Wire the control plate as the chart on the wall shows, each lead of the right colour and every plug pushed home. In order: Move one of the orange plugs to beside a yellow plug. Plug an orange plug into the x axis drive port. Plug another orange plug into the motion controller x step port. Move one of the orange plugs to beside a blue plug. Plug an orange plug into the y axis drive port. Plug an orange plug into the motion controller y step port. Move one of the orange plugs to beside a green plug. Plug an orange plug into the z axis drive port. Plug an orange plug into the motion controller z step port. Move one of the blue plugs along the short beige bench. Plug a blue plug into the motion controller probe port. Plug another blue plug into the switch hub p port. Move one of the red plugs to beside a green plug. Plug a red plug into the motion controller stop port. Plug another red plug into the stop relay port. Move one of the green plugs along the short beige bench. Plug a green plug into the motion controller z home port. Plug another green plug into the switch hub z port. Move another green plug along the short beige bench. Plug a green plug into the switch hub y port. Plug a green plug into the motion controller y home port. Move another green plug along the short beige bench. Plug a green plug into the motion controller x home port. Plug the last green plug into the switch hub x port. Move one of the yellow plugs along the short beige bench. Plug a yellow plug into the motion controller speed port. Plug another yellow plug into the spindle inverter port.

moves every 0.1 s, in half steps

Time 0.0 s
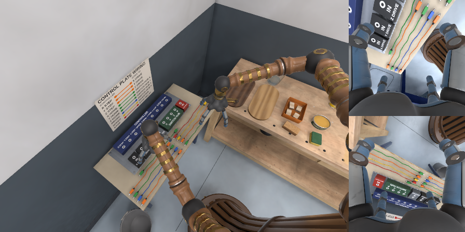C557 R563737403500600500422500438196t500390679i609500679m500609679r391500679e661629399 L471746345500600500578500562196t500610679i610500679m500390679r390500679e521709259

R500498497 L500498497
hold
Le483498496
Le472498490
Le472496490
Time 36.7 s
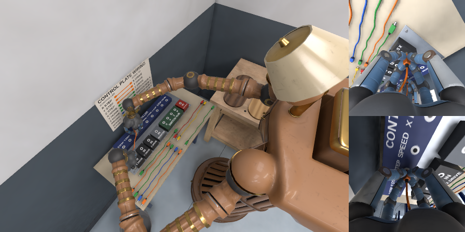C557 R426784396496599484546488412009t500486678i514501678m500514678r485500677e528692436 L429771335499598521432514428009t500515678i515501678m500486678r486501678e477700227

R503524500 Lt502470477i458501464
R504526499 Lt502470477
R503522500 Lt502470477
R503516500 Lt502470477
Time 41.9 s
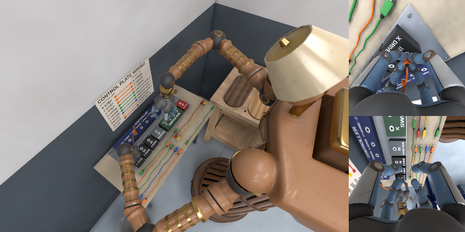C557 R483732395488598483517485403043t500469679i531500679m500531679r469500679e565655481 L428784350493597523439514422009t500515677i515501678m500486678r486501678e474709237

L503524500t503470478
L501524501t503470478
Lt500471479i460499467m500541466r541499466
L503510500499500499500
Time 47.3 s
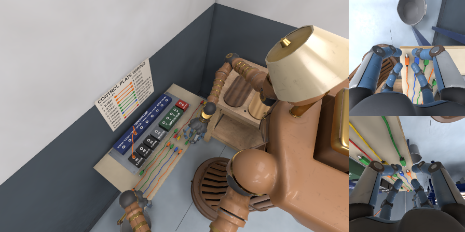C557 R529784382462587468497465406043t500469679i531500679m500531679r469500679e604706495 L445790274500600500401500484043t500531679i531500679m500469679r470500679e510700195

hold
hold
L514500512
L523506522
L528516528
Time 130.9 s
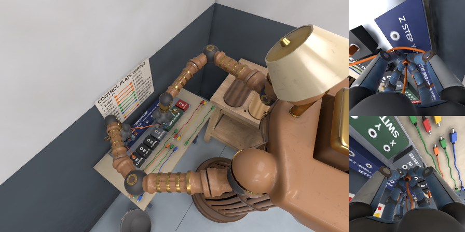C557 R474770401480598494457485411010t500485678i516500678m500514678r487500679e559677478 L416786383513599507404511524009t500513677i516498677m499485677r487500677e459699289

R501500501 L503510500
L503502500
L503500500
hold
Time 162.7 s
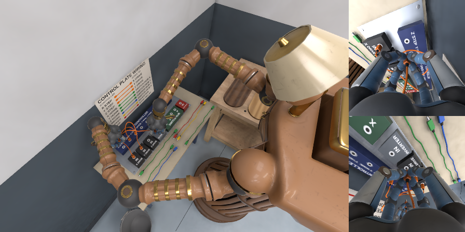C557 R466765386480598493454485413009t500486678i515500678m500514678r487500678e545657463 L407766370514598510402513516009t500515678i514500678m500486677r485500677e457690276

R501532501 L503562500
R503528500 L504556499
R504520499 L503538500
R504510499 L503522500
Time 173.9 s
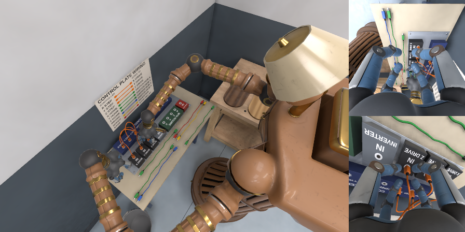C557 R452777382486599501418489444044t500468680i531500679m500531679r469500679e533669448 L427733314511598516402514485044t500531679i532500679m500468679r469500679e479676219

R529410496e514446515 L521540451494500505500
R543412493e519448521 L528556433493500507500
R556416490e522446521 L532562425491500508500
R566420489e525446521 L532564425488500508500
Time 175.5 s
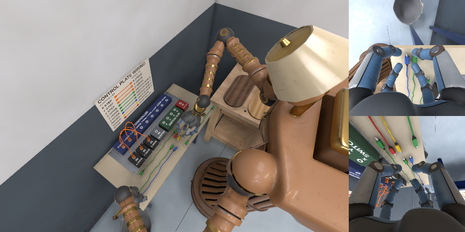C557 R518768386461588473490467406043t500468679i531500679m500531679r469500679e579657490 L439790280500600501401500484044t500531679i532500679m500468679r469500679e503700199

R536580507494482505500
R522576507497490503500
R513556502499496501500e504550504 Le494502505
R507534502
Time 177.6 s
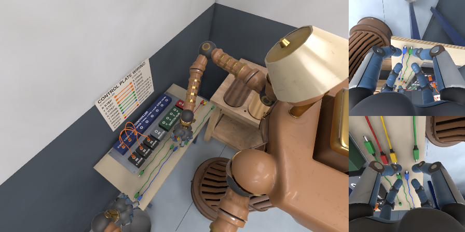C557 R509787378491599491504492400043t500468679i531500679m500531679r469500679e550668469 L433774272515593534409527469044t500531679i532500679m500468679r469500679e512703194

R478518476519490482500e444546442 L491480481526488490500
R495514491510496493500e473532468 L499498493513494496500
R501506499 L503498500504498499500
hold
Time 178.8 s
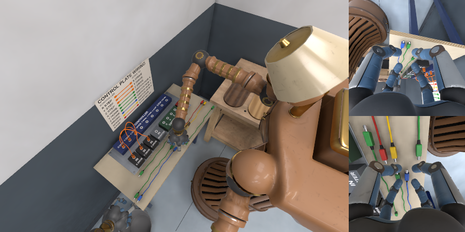C557 R506790375500600500507500400043t500468679i531500679m500531679r469500679e542674461 L431772270518587547412535468044t500531679i532500679m500468679r469500679e515707194

R493502487500498500500
R487506474
R486516467500498500500
R489524470
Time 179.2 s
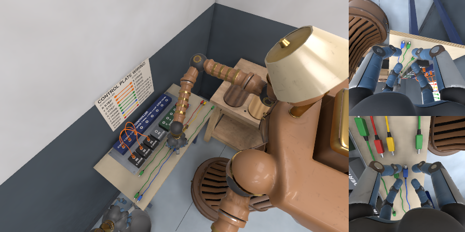C557 R503793369500600500509500400043t500468679i531500679m500531679r469500679e539677457 L431772269518587547412535468044t500531679i532500679m500468679r469500679e515707194

R494528481
R499530496e491520484
R503524500
R503514503
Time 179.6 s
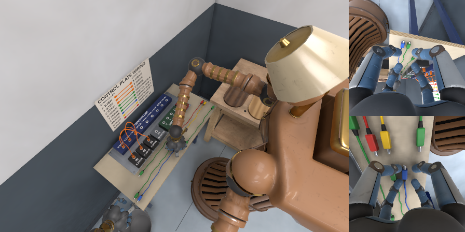C557 R502799367500600500509500400043t500468679i531500679m500531679r469500679e537681454 L431772270518587547412535468044t500531679i532500679m500468679r469500679e515707194

hold
R503500500
hold
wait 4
R504498502
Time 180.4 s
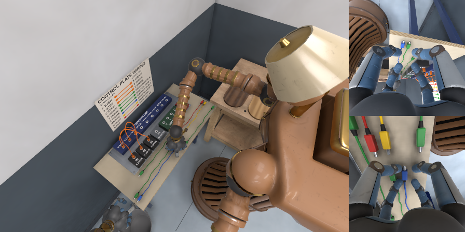C557 R502799367500600500509500400043t500468679i531500679m500531679r469500679e537682454 L431772270518587547412535468044t500531679i532500679m500468679r469500679e515707194

hold
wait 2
Rt500505500i495500500m500496500r505500500
hold
Rt500506500i494500500m500496500r505500500
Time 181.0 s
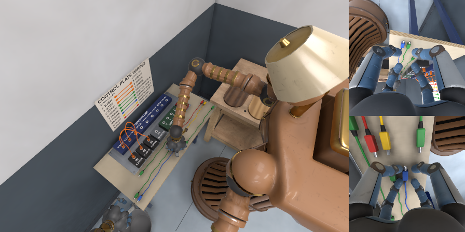C557 R502799368500600500509500400038t500472679i528500679m500529679r472500679e537682454 L431772270518587547412535468044t500531679i532500679m500468679r469500679e515707194

Rt500506500i494500500m500495500r505500500
Rt500505500i494500500r505500500
Rt500506500i494500500m500495500r505500500
Rt500501499i499500499m500495500r506500499
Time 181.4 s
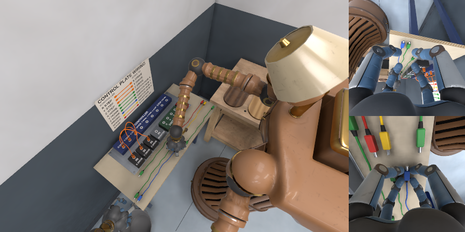C557 R502799368500600500509500400028t500477679i524500680m500525679r476500679e537682454 L431772270518587547412535468044t500531679i532500679m500468679r469500679e515707194

Rt500500499m500498500r501500499
Rt500513493i480499489m500483491r518500490
R503492500t500525486i464499477m499468479r533500478
R503480500t500532479i455499467m499458468r543501467
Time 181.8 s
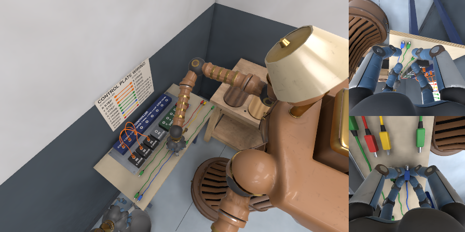C557 R502799367500600500509500400017t500482677i518505677m503518677r482497677e537681454 L431772270518587547412535468044t500531679i532500679m500468679r469500679e515707194

R503460503i460493469m496463471r538505470
R504438504t500525482i464489472m495465472r532511475e505460509 Le494500503
R508424509499498499500t500524483i466492472m498465473r531514476e508448512 Le494500503
R512418513499496499500r531516476e515448519
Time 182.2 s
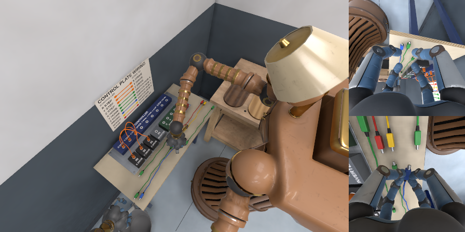C557 R503786368500600500509500400011t500485676i512508674m501516675r487491674e539673457 L431772270518587547412535468044t500531679i532500679m500468679r469500679e515707194

R515418519500496500500i466491472m499466474e519448521
R517418525501496499500e523446525
R520418528500496497500t500523484r531518476e528446528 L506498503
R521418529499496499500i465489471e531448525 L510500507
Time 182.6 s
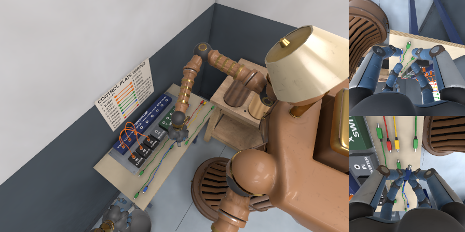C557 R506768373500600500512500401012t500485676i512509674m501516675r487491674e545660463 L432772270518587547412535468044t500531679i532500679m500468679r469500679e515706194

R520418528500494500500i465489470r531519476e533450524 L515502513
R517414525i464488470r530520476e532450520 L522502518
R505414506500496497500i464487469r530521476e517452504 L525504521
R490418477e494460481 L526504522
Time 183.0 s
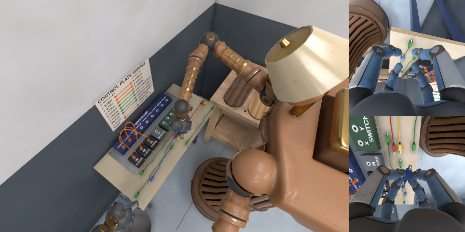C557 R509749378500600500516500401012t500485676i512510674m501517675r487492674e552648468 L436773273517587547412535468044t500531679i532500679m500468679r469500679e516708193

R475422455i463486468r530523477e475468461 L525506521
R467428443e465472450 L525508521
R463434436500500500500t501523484i463484467r529524477e461476443 L525508521
R463438433r529525477e460480439 L525508521
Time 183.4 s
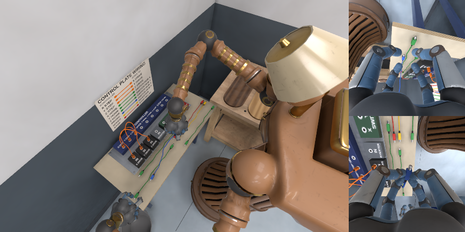C557 R501733366501600500516500401013t500485676i512510674m501517675r487492674e546641458 L440775278518587547412535468044t500531679i532500679m500468679r469500679e519710193

R463442430t501522484i462483466r529526477e459484435 L525506521
R461446428e458486430 L523508519
R458452425t501522485i462482465r528528477e458490425 L520510519
R457458420e458494419 L519512518
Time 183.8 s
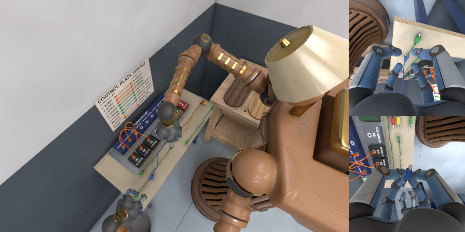C557 R493723352501600500516500401013t500485676i512510674m501517675r487492674e537637443 L445777282518587547412535468044t500531679i532500679m500468679r469500679e520712193

R457462420e461498419 L518512516
R457464423t501523485i461482464e464500416 L518514514
R463470430e471502424 L516516512
R470474441t501523484i461481463e476506435 L511516509
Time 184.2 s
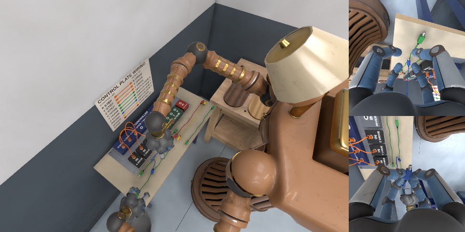C557 R483715334502600500516500401013t500484676i512510674m501517675r487492674e530636425 L448781285518587547412535468044t500531679i532500679m500468679r469500679e522714193

R478480458e484502450 L507514505
R487488474 L506508503500498500500
R495494488t501523484i460480462m499465474 L504504502
R500496497
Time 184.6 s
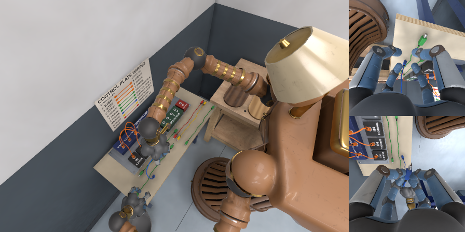C557 R478711325501600500516500401013t500484676i512510674m501517675r487492674e527636417 L449784286517587547412535467044t500531679i532500679m500468679r469500679e522716193

hold
Rt501524483i460480460
Rt501524484
Rt501524484i459479460
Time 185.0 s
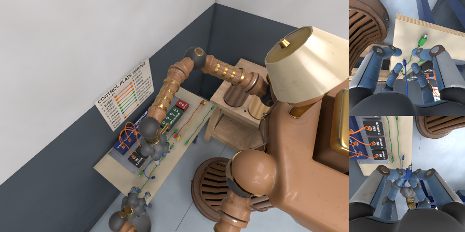C557 R478711325501600500516500401013t500484676i512510674m501517675r487492674e527636417 L449784286517587547412535467044t500531679i532500679m500468679r469500679e522716193

Rt501524483i459479459
Rt501524484m499466475
Rt501524484
Rt501524484
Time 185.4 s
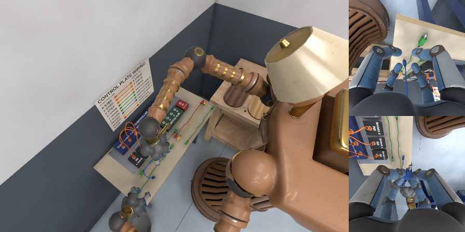C557 R478711325501600500516500401013t500484676i512510674m501517675r487492674e527636418 L449784286517587547412535467044t500531679i532500679m500468679r469500679e522716193

Rt501524483
Rt501524483
Rt501524483
Rt502524484
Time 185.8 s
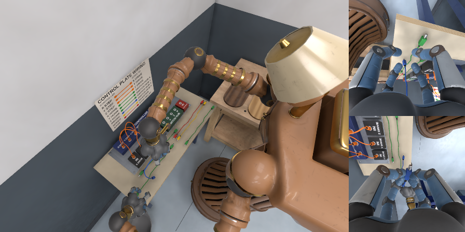C557 R477711325501600500516500401013t500484676i512510674m501517675r487492674e527636418 L449784286517587547412535467044t500531679i532500679m500468679r469500679e522716193

Rt502524484
R504496502t502524483
R504490502t502524483
R504486502t502524483
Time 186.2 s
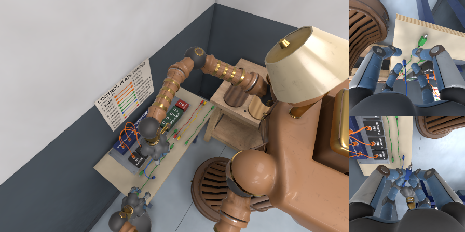C557 R478710325501600500516500401013t500484676i512510674m501517675r487492674e527636418 L449784286517587547412535467044t500531679i532500679m500468679r469500679e522716193

R503486500t502524484e496510496
R503488500t502524484e493514495
Rt502524484e495510494
Rt502524484
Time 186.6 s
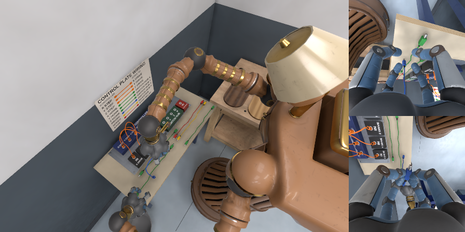C557 R477708325501600500516500401013t500484676i512510674m501517675r487492674e527637418 L449784286517587547412535467044t500531679i532500679m500468679r469500679e522716193

Rt502524484
Rt502524484
Rt502524484
Rt502524484m499466476
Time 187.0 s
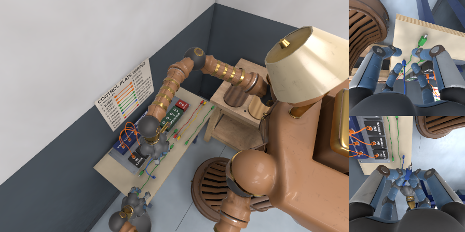C557 R478708325501600500516500401013t500484676i512510674m501517675r487492674e527637418 L449784286517587547412535467044t500531679i532500679m500468679r469500679e522716193

Rt502524484
Rt502524484r528528478 L504498504
Rt502524484 L511502517501502499500
Rt502524484 L520506533503502497500
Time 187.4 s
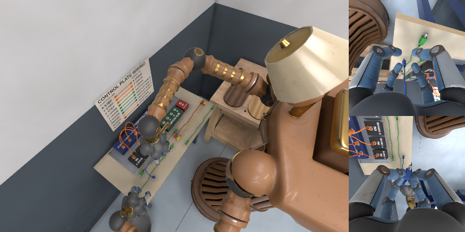C557 R478708325501600500516500401013t500484676i512510674m501517675r487492674e527637418 L449785287518586547412536468044t500531679i532500679m500468679r469500679e522717194

Rt502524484 L528510548504502496500
Rt502524484 L530514557506502495500
Rt502524484 L533514559506502495500e484522521
Rt502523484 L534514561506502495500
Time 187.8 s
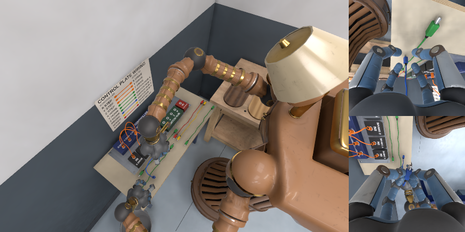C557 R478708325501600500516500401013t500484676i512510674m501517675r487492674e527637418 L456788299522584550413541471044t500531679i532500679m500468679r469500679e520722197

Rt502523484 L531516558506502495500
Rt502523484 L529518555504502496500
Rt502523484m499467476 L525518551503502497500
Rt502523484 L522518545
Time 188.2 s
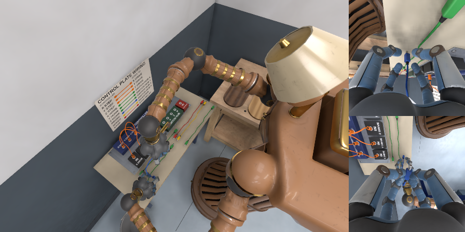C557 R478708325501600500516500401013t500484676i512510674m501517675r487492674e527637418 L461791310526581552414544473044t500531679i532500679m500468679r469500679e518727202

Rt502523484 L517516533
Rt502523484 L510510520e493506510
Rt502523484 L507504510e494502505
Rt502523484 Le497502503
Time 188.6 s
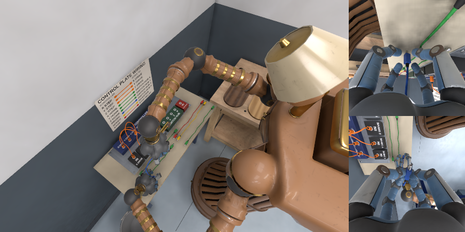C557 R477708325501600500516500401013t500484676i512510674m501517675r487492674e527637418 L464795316526581552415545474044t500531679i532500679m500468679r469500679e517729204

Rt502523484
Rt502523484
Rt502523484 Lt500498500i497500500m500503500r502500500
Rt502523484 Lt500495500i494500500m500506500r505500500
Rt503523484 Lt500495500
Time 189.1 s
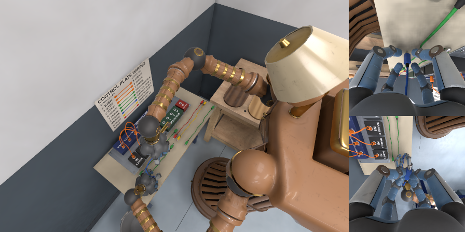C557 R478708325501600500516500401013t500484676i512510674m501517675r487492674e527637418 L464795316526581553415545474042t500530679i531500679m500469679r470500679e517730204

Rt503523484 Lt500495500i494500500m500506500r505500500
Rt503523484 Lt500495500i494500500m500506500r505500500
Rt503523484 Lt500495500i494500500m500506500r505500500
Rt503523484 Lt500495500i494500499m500507499r505500500
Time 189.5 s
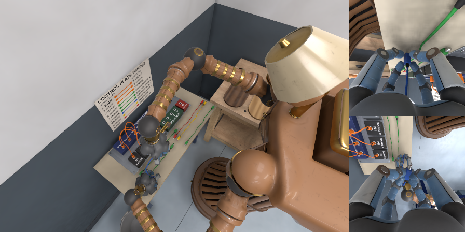C557 R478708325501600500516500401013t500484676i512510674m501517675r487492674e527637418 L464795316526581553415545474026t500523679i523500680m500477680r476500679e517730204

Rt503523485 Lt500495500i494500499m500507499r506500500
Rt503523485 Lt500495500i494500500m500506500r506500500
Rt503523484 Lt500495500i495500500m500505500r506500500
Rt503523484 Li495500500m500501500r506500500
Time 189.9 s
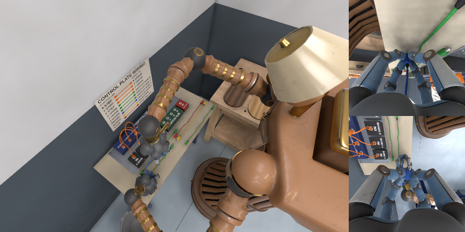C557 R478708325501600500516500401013t500484676i512510674m501517675r487492674e527637418 L464795316526581553415545474015t500518680i517500680m500483680r482500680e517730204

Rt503523484 Lt500495497i492500496m500508496r508500496
Rt503523484 Lt500483489i475500483m500526483r525500483
Rt503523484 Lt500473481i461500469m500540469r538500469
Rt503523484m499467477r527529478 Lt500470478i457500463m500544464r542500465
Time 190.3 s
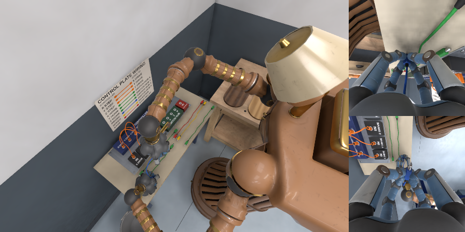C557 R478708325501600500516500401013t500484676i512510674m501517675r487492674e527637418 L464795316526581553415545474011t500515678i515500679m500485679r485500678e517730204

Rt503523484 Lm499542465
R504500502t503523484 Lr540500467
R507512507497500503500t503523485 L501488499
R509528513494500505500t503523485 L500476497
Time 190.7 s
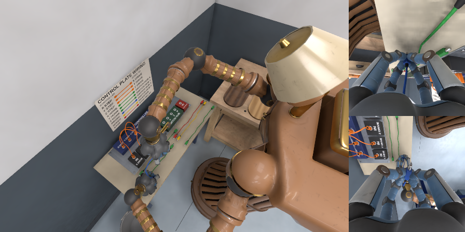C557 R478710326500600499516499401013t500484676i512510674m501517675r487492674e527638419 L464794316526581553415545474010t500515678i514500678m500486678r486500678e517729204

R512552525488500508500t503523484 L499460496
R516574532484500512500t503523484e511542571 L496444493500502500500
R517588536482500513500t503523484e516548580 L495434491499506501500
R517590533480500513500t503523484e518558579 L493428493499508501500
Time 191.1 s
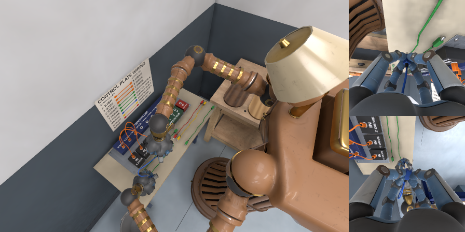C557 R480725331492599489517490402013t500484676i512510674m501517675r487492674e530646434 L463783315527581552414544475010t500515678i514500678m500486678r486500678e515724202

R514592530481500512500t503523484e518562570 L495426494497508503500
R513592529482500513500t503523484e518568565 L499424499498510504500e469454496
R512594527482500513500t503523484e520572560 L503424503498510504500e469454499
R510594526484500512500t503523484e522574553 L505424509497508503500e467458503
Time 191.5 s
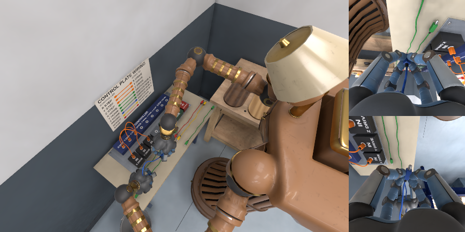C557 R482746337483595476518479404013t500484676i512510674m501517675r487492674e534659449 L461767314527583548411541480010t500515678i514500678m500486678r486500678e509714200

R507596523485500511500t503523484e522578545 L509426513497508503500e466460507
R505596520485500511500t503523484e522582539 L509426516499508501500e466462510
R501596516485500511500t503523484e521584532 L512426519499510501500e466460510
R497596511487500509500t503523484e520586522 L515428522500508503500e467460511
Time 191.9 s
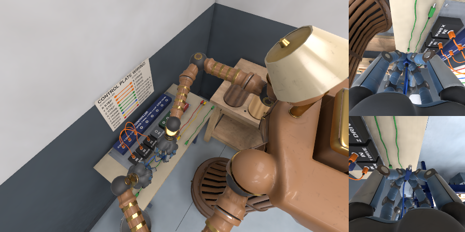C557 R482767341476591465521470407013t500484676i512510674m501517675r487492674e539677458 L463750317529585545409539485010t500515678i514500678m500486678r486500678e502704201

R494594508490502509500t503523484e516584512 L517430522500508503500e470460511
R494592503491502508500t503523484m500468477e513578502 L517430522499508501500
R493580498t503523484 L516432523499508501500
R494566497497500503500t503523484 L517438525500506503500
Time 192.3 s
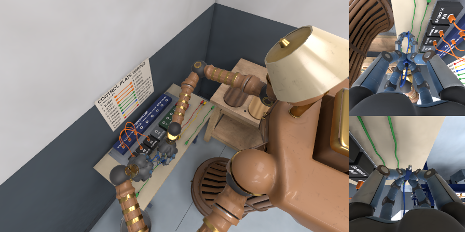C557 R480787341471587460522465409014t500484676i512510674m501517675r487492674e542693459 L466735322529586542407536490010t500515678i514500678m500486678r486500678e496695203

R496544496t503523484 L513454518500504503500
R499526499t503523484 L511470512500504500500t501472479i457499463r540501467
R501510501t503523484 L507484505
R503502500t503523484 L504494502t500471479i458500465r541500466
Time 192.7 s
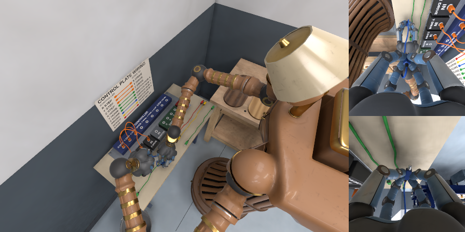C557 R479794340471586459522464409014t500484676i512510674m501517675r487492674e543699457 L468728324529587541407535492009t500515678i514500678m500486678r486500678e493691205

Rt503523485
Rt503523485
Rt503523485
Rt503519488i464482467m500474483r525519481
Rt501507496i485496491m500489495r510509495
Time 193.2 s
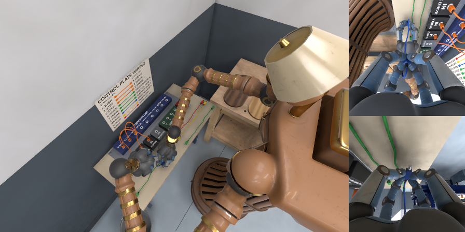C557 R479794340471586459522464409014t500484677i512510674m501517675r487492674e543699457 L468728325529586541407535492009t500514678i514500678m500486678r486500678e493691205

Rt500499500i501500500m500500501r499500500
Rt500499500m500501500
Rt500498499i501499499m500501499r498501499
Rt500499499i501499499m500501498r498501499
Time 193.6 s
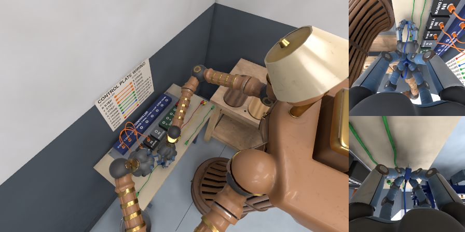C557 R479794340471586459522464409020t500481677i516511675m501520676r485491675e543699457 L468728325529586541407535492009t500514678i514500678m500486678r486500678e493691205

Rt500495500i505498500m500504500r494502501
Rt500489501i514495502m500512501r486505503
Rt500487502i516491503m499513502r485507504
Rt500492501i511492503m499508502r490506503
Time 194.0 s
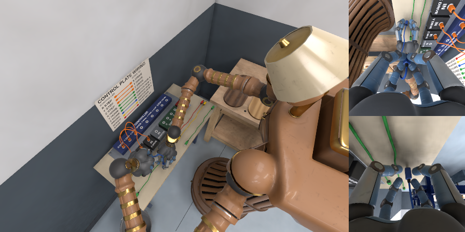C557 R479794340471586459522464409042t500469678i529504677m500531677r472497677e543699457 L468728325529586541407535492009t500514678i514500678m500486678r486500678e493691205

Rt500498501m499502502
Ri501498501m500499501r499502501
hold
Rr499501500
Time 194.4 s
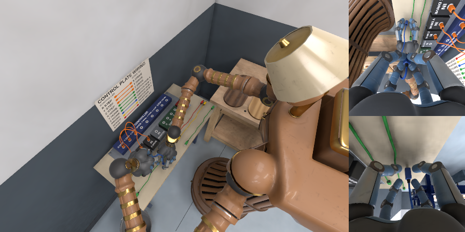C557 R479794340471586459522464409043t500469679i531501678m500531679r469499679e543699457 L468728325529586541407535492009t500514678i514500678m500486678r486500678e493691205

hold
hold
R506500500503512500500
R507500499507524502500
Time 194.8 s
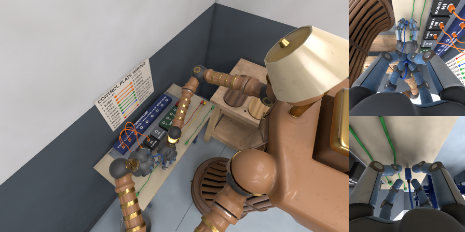C557 R479795340468587462516466407043t500469679i531500678m500531679r469500679e543700457 L468728325529586541407535492009t500514678i514500678m500486678r486500678e493691205

R509498498508532503500
R509498498510538502500
R509500495510540502500e483526464
R507500496510538502500
